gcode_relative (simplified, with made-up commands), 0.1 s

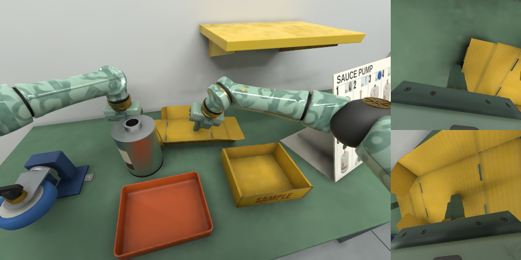R 655 -44 17, 35 33 -88, 4 -94 -34, 0. L 661 204 13, 8 1 -100, 2 -100 0, 0. Base. Camera 197 -6 412, 75 -5 -66, -7 -100 0

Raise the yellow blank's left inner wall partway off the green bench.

T2 G91 G1 X-0.3 Y-1.1 Z6.7 A-3.0 B-0.3 C0.0 S0.2
